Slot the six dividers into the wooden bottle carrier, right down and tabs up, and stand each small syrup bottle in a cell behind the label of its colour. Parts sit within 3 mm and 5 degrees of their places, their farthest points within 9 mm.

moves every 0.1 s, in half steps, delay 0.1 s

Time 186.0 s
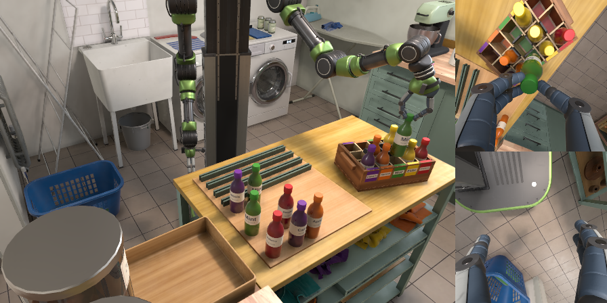C534 R459793633501600491516491402126t500425646i512574647m488574647e455663667 L672647521494600503585507448017t500516645i512483646m488483646e614626592

hold
L495494503500498500500
L495500503498498500500
L495512503
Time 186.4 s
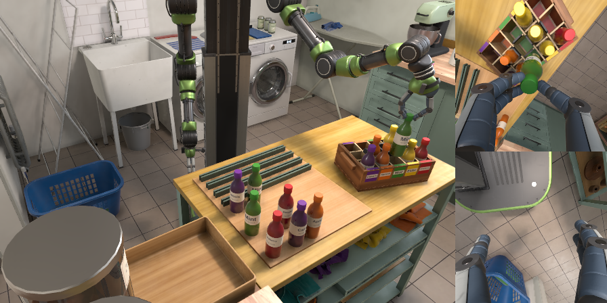C534 R459793633501600491516491402126t500425646i512574647m488574647e455663667 L672647521494600503585507448017t500516645i512483646m488483646e614626592

L495522503
L497528503
L498534502
L498542502
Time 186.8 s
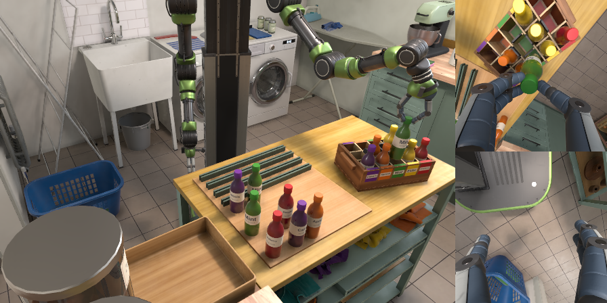C534 R459793633501600491516491402126t500425646i512574647m488574647e455663667 L672651521494600503586506449017t500516645i512483646m488483646e613628593

L497554503500500498500
L495572503
L495586503
L495586503
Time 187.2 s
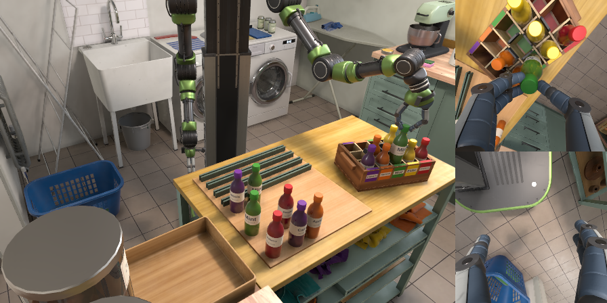C534 R459793633501600491516491402126t500425646i512574647m488574647e455663667 L672660521495600503586506449017t500516645i512483646m488483646e612631595

L497576503
L497556503
L497542503t500484494i500515494m500515494
L495522503t500494498i500505498m500505498
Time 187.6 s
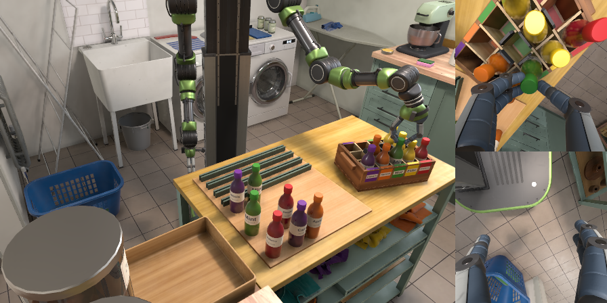C534 R459793633501600491516491402126t500425646i512574647m488574647e455663667 L672673521495600503586506449017t500516645i512483646m488483646e610635598

L496508501t500501500i500499500m500499500
Lt500502500i500498500m500498500
Lt500503500i500497500m500497500
Lt500504500i500496500m500496500
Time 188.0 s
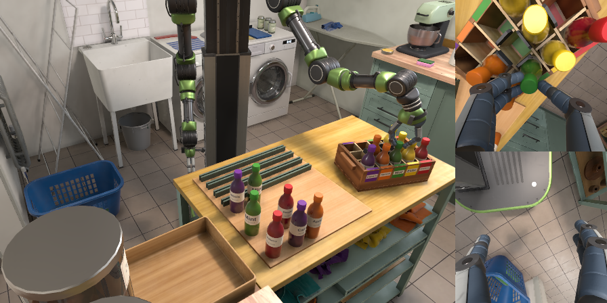C534 R459793633502600491516491402126t500425646i512574647m488574647e455663667 L672676521495600503586505449021t500519645i512480647m488481647e609635598

Lt500506500i500495500m500495500
Li500497500
hold
hold
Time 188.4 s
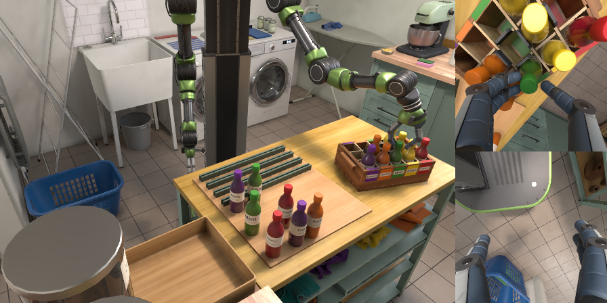C534 R459793633501600491516491402126t500425646i512574647m488574647e455663667 L672677521495600503586506449031t500524645i512476647m488476647e609635598

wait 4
L500498502
hold
hold
L500498502
hold
hold
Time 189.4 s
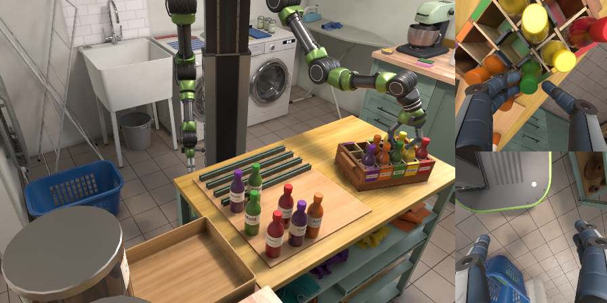C534 R459793633501600491516491402126t500425646i512574647m488574647e455663667 L672677521495600503586506449033t500525645i512476647m488475647e610635598

L498478502
L498456502
L498438502
L498434502
L497450503
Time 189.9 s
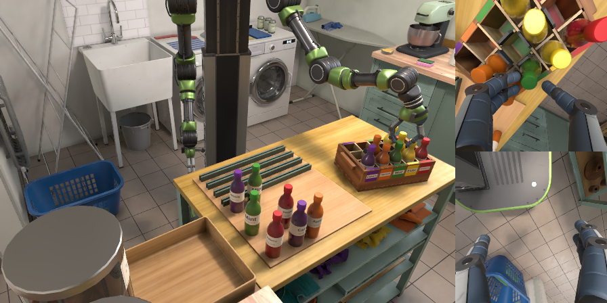C534 R459793633501600491516491402126t500425646i512574647m488574647e455663667 L672672521495600503586505449033t500525645i512476647m488475647e610634597

hold
hold
hold
L498496502
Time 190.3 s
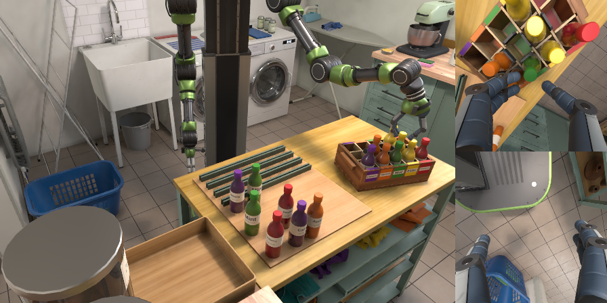C534 R459793633501600491516491402126t500425646i512574647m488574647e455663667 L672666521495600503586506449033t500525645i512476647m488475647e611633596

hold
B500499499
B504493495
B510482486
B517468476
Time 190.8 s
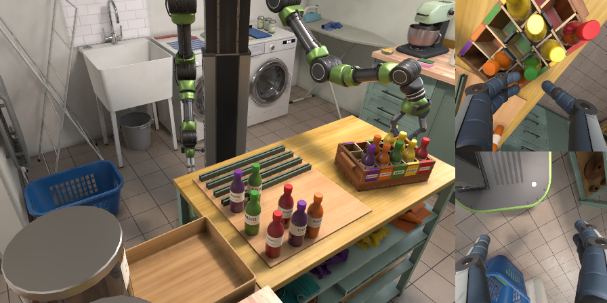C534 R458793633501600491516491402126t500425646i512574647m488574647e454663667 L671666520495600503585506448033t500525645i512476647m488475647e609633595

B522456468
B525448462
B527445460
B526447460
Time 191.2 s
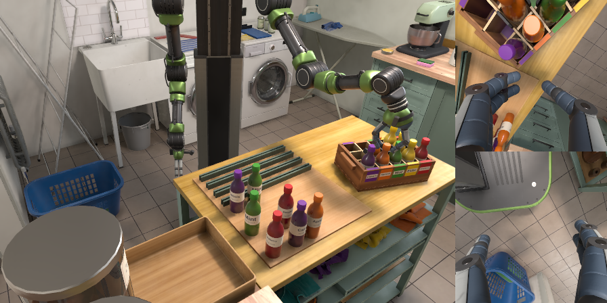C534 R440793626501600491507491401126t500425646i512574647m488574647e440664660 L642666495495600503581506441033t500525645i512476647m488475647e588633576

B524452464
B519461470
B514472478
B507485488
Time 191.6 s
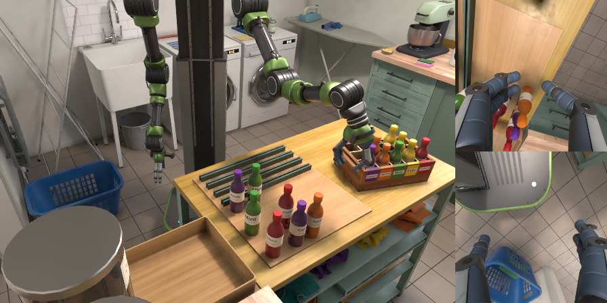C534 R417793620500600491497491400126t500425646i512574647m488574647e421663655 L603666469496600504574505433033t500525645i512476647m488475647e559633555

hold
hold
hold
hold
